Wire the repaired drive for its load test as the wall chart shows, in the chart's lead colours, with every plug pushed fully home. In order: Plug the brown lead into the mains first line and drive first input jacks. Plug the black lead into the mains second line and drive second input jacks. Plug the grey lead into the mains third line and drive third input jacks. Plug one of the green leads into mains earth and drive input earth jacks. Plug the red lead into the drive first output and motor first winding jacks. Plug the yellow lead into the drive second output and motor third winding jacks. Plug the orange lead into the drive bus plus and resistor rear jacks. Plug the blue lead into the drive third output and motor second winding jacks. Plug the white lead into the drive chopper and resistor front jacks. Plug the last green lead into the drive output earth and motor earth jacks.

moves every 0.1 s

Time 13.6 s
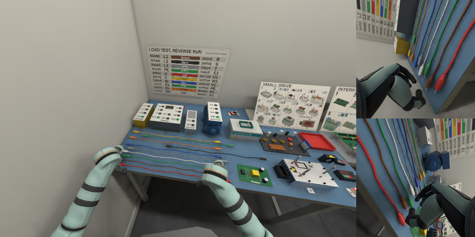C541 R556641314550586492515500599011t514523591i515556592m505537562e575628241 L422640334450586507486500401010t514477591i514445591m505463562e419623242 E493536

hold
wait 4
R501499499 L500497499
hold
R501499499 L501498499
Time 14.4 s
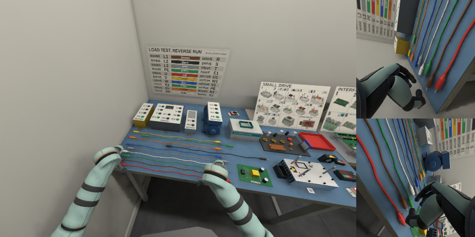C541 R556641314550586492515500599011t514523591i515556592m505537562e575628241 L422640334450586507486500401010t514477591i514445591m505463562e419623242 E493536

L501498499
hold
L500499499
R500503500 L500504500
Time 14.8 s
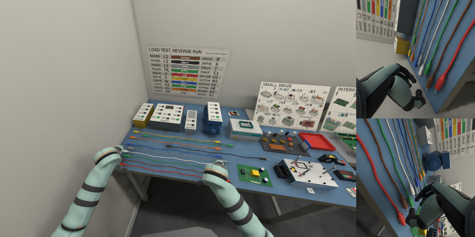C541 R556642314550586492515500599011t514523591i515556592m505537562e576628241 L422640334450586507486500401010t514477591i514445591m505463562e419623242 E493536

R501508501 L500511502
R501511501e510498503 L501516503
R501513501500499500500 L501517502500501500500
R501512501 L500514501
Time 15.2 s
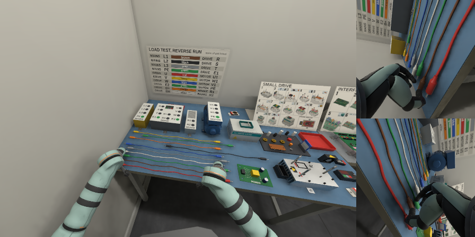C541 R557647315550586492515500599011t514523591i515556592m505537562e579627242 L422647335450586507486500401010t514477591i514445591m505463562e418623241 E493536

R500509500 L500510500
R500506499 L500506499
R500503499 L500503499
R501502499 Lt501500500
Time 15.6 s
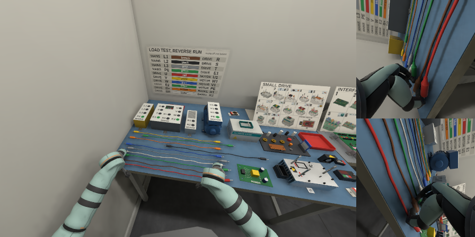C541 R556650315550586493515500599010t514524590i515556592m505537562e580627242 L422650336450586508485500401010t514476591i514445591m505463562e418623241 E493536

Rt501500500 L501501499
hold
Ri499499500 Li500500501
Lt502501500
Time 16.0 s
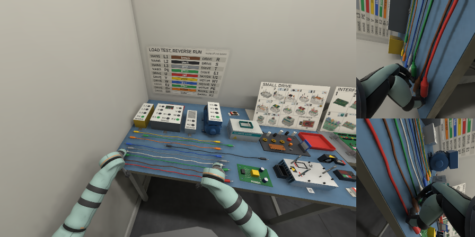C541 R556650316550586493515500599010t514524590i514556591m505537562e580627242 L422650336450586508485500401010t514476590i514444591m505463562e418623241 E493536

Rt501499501
hold
Rt501503501i500497501 Lt501497500i500503500
Rt500504500i500496500 Lt501496500i501505500
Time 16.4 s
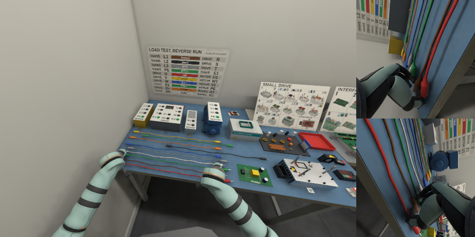C541 R556650316550586493515500599010t514524590i514555591m505537562e580627242 L422650336450586508485500401010t514476590i514445592m505463562e418623241 E493536

Ri500495500 Lt501496500
Rt500503500i500495500 Li501505500
Lt500498500i500505500
Rt500502500i500495500
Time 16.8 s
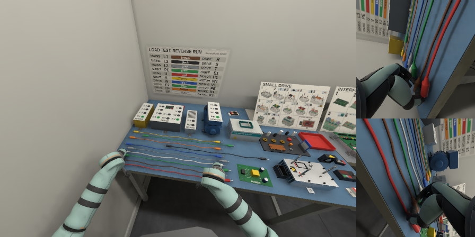C541 R556650316550586493515500599004t514527590i515551592m505537562e580627242 L422650336450586508486500401003t514473590i515450592m505463562e418623241 E493536

Rt500497500i501495500 Lt501499499i501503498
Rt501502498i501496498m500500499 Lt501492495i502509494m500500498
Rt501510495i502489494m500500497 Lt502485491i503515489m500500497
Rt502518491i503484490 Lt502484491i503515490
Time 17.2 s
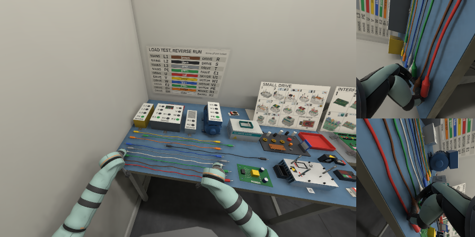C541 R556650316550586493515500599002t515528589i515549591m505537561e580627242 L422650336450586508486501401003t514472590i516451591m505463560e418623241 E493536

Rt502517491i503484490m500500497 Lt503482491i504517490m500500497
Rt503517491m500500497 Lm500500497
R501500499t502517490i503483489 Lt503482490
R501499499m500500497 L500499499i504517488m500500497
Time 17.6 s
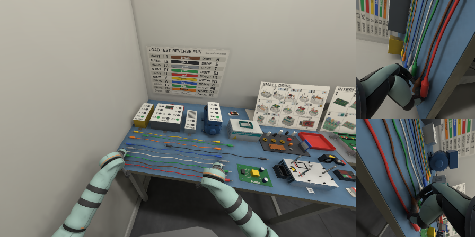C541 R556650316550586493515500599002t515529590i516549591m505537557e580627242 L422650336450586508485500401001t514471590i515452592m505463557e418623241 E493536

R500496499 L500495499
R500488499 L501488499
R499481499t502516491i503484490m500500498 L503481499t502487493i503513492m500500498
R498479499t502512494i502487493m500500498 L503478498t501492496i502509495m500500498e501498505
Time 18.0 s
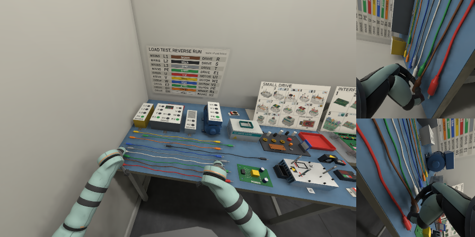C541 R556645315550586493515500599002t515529590i516549592m505537556e578627241 L423645335450586507485500401001t515471590i515452592m506463555e419623241 E493536

R497480499t501509496i501490495m500500498 L503480499t501493497i502508496m500500498
R498487500t501508496i502491495m500501498 L502487499m500499498
hold
hold
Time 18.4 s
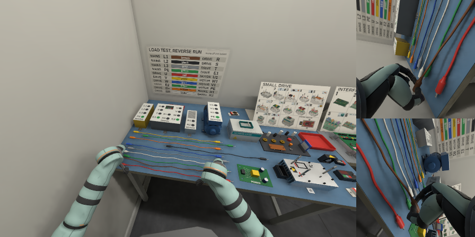C541 R555640315550586492515500599002t515529590i516549592m505538553e575628243 L424640335450586507485500401002t515472590i517452592m506462553e419623243 E493536

hold
R497483502501500503500 L506483501502497501500
R493467505503500507500e480502511 L513467503504494502500
R485458511505501513500t501509496i501490495e469501518 L517457506507492500500e522499520
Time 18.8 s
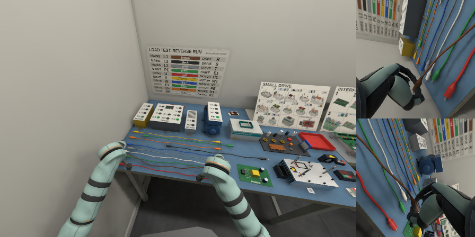C541 R553631318543590495515498599002t515529590i516549592m505538553e570628245 L427631336449585508491504400002t515472590i517452592m506462553e424623246 E493536

R477455517507501518500t501508496i501491495e459498524 L519452509511491497500t501491495i500510494e512494523
R471457521509501522500t501509496i502490495e459495526 L518453510514492493500t501492496i500509495e500490523
R467462522510501523500t501511495i502489494e472492529 L515458510516493491500i501508495e501492518
R465466522511502524500t502513493i503487492e488491529 L513463510517493489500e503494514
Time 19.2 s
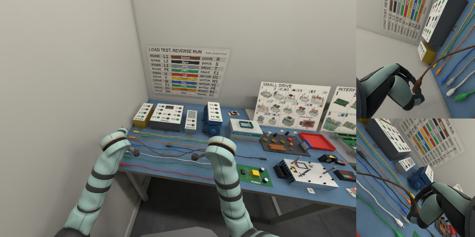C541 R538614327510599507519491598002t515529590i516549592m505538553e554627256 L435612341457588521505526404003t515472590i515452592m506462553e427620255 E493536

R465471523511502524500t502515492i502485490e497491527 L512466511517493488500e499493513
R465474525510502525500t503516491i504484489e505491528 L511469512516493487500e501494513
R463475526508503525500t503518490i504483488e512488532 L510471513515493485500e502493514
R459476527505504525500e514484536 L508473516512491482500e502489519
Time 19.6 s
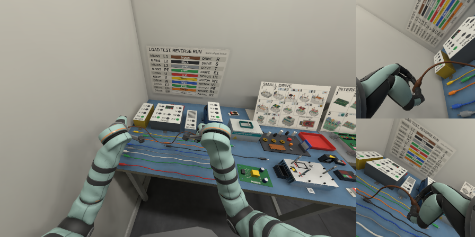C541 R523604338479596519526487596001t515529590i515548592m505538553e554622269 L439600347470588536521543412003t515472590i515452592m506462553e428617261 E493536

R457477529502504526500e513479539 L505474519508489480500t502490495i502509494e504485525
R457479529498505525500e511475541 L503477521504489478500t502489494i503511493e508482528
R458480529494505523500e508470541 L502479522500489477500t502487493i503513492e510479529
R460481527492505521500e505468538 L500482522498488477500t502485492i503514491e509477528
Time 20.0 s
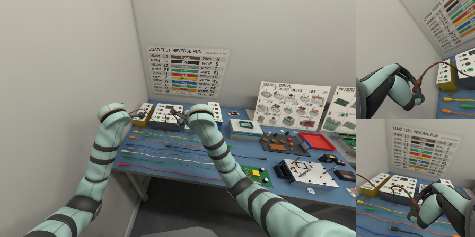C541 R500593352444581518536504593001t515529590i515548592m505538553e557611286 L442590358497592538553534422002t515472590i515452591m506462553e432610272 E493536

R463483525491505520500e503467534 L499485521496488477500t502483491i504516490e507476526
R464485525490505519500e500467530 L498487520495489477500t502482490i504516488e505474525
R466486524489505518500e490471523 L497488520494489477500t502481490i504517488e501473523
R467488522488504517500e487473519 L496490520493489477500e498472522
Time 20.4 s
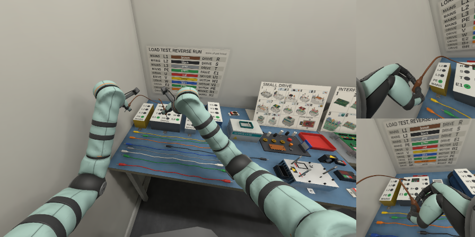C541 R483586363425565511539530587001t515529590i515548592m505538553e555597299 L442585367524592531573504432002t515471590i515452592m506462553e434598283 E493536

R468489521487504516500e489470519 L496491520493490478500e495471520
R471489521488504515500e489470517 L496492519493490478500e491471517
R473490519488504514500e487472513 L495493517493490479500e493473515
R478493515490503512500e490476510 L496494513494492483500e499478512
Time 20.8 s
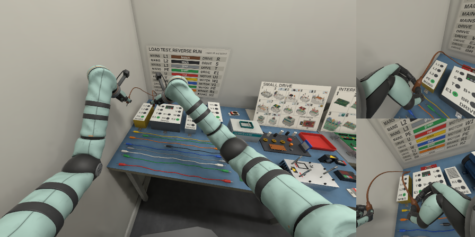C541 R469581371413549504534554577001t515529590i515548592m505538553e549584306 L441583376549583526578472445002t515471590i515452592m506462553e432586291 E493536

R485495511493502509500e494480508 L498495509495494487500
R494497506496501504500e497488504 L500497504498497493500
R500498501499501501500 Lt502484491i504517489
R501499499t502514493i503486491 Lt501488494i503513492
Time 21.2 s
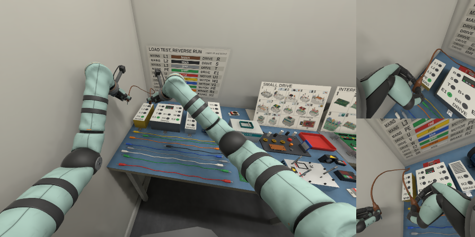C541 R466581374410544503532560574001t515529590i515548592m505538553e548579308 L440582378555579526577463449002t515471590i515452592m506462553e433582293 E493536

R501499499t501509496i502490494m500501499 Lt500492496i502509495
Rt501507497i502491495
B502500500
B509498500
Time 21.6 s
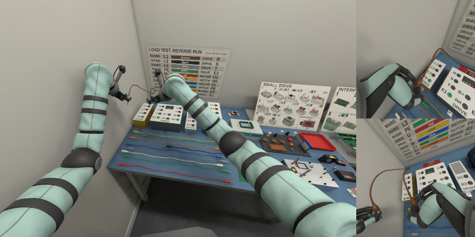C541 R466580374410544503532559574002t515529590i516548592m505539552e548579308 L440582378555579526577463448002t515472590i516452592m506462553e433582293 E493536

B521494500
B532491500
L502502506499500500500 B542489500
B549488501
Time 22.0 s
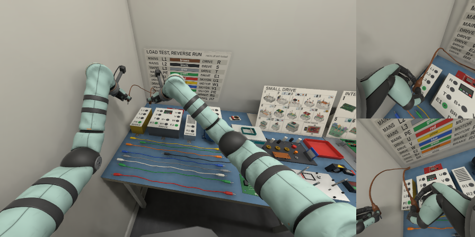C541 R466581375410544503532559574002t515529590i516548592m505539552e547579307 L440582379555579526577463449002t515472590i516452592m506462553e432582291 E493536

B553486501
B553486500
B551487500
B545488500
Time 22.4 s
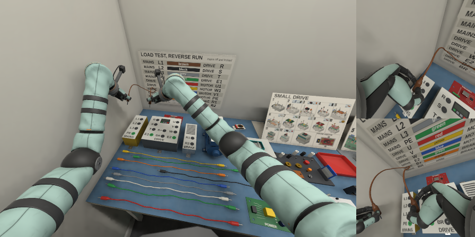C541 R466581374410544503532560574002t515529590i516548592m505539552e548579307 L440582378555579526577463449002t515472590i516452592m506462553e432582292 E493536

B537490500
B528493500
B517496500
hold
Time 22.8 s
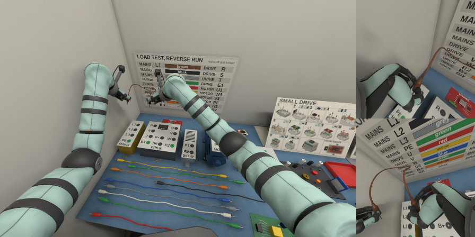C542 R466581373410544503532560574002t515529590i516548592m505539552e548579306 L440582377555579526577463449002t515472590i516452592m506462553e432582290 E493536

hold
hold
hold
hold
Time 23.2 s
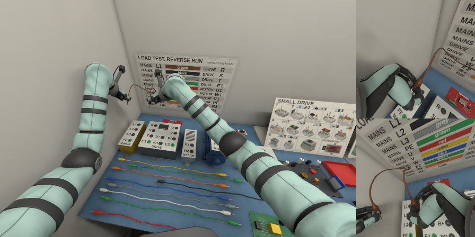C541 R466580374410544503532559574002t515529590i516548592m505539552e548579309 L440581378555579526577463448002t515472590i516452592m506462553e433582294 E493536

hold
hold
hold
hold
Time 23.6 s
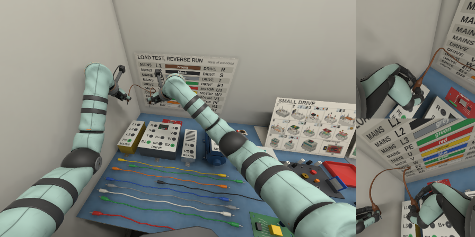C541 R466581374410544503532560574002t515529590i516548592m505539552e548579308 L440582378555579526577463449002t515472590i516452592m506462553e433582293 E493536

hold
hold
Lt502492496
hold
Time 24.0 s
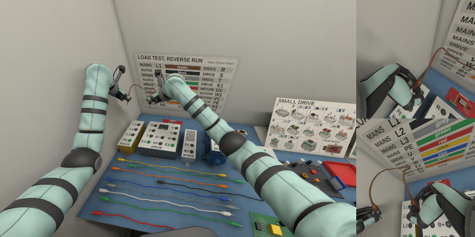C541 R466581374410544503532560574002t515529590i516548592m505539552e548579308 L440582378555579526577463449002t515472590i516452592m506462553e433582293 E493536

hold
hold
hold
hold
R501512501503499500500 L507514504503503497500
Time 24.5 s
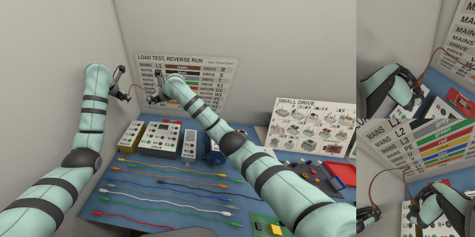C541 R466581374410544503532560574002t515529590i516548592m505539552e548579308 L440582378555579526577463449002t516472590i516452592m506462553e433582293 E493536

R502528503507499499500 L512530509507506493500
R502540506512499499500 L510544511513505493500t501491496i501510494
R502545508516500499500 L504552510519501494500t501489495i501512493
R501541508519502499500t502509496i501490494m500499501e510520490 L497548505523496496500t501487493i502513491
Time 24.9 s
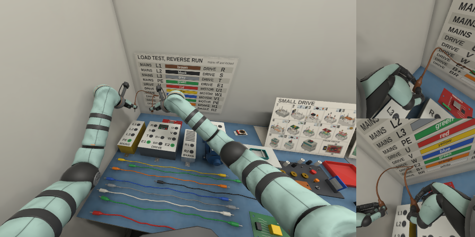C541 R467597377411544509532546583002t515529590i516548592m505539552e550589303 L444600383564568536571466438002t516472590i516452592m506462553e429595285 E493536

R500535506521502499500t502511495i501489493e509515492 L492541500526493497500t502485492i503515490
R501530503522501498500t503513494i502487492 L494535498527494497500t502483491i501516488
R501526501523501497500t502515492i502486490 L497530498526496497500t503482490i503518487
R500521500520501497500t503516491i501484488 L499523498521498497500
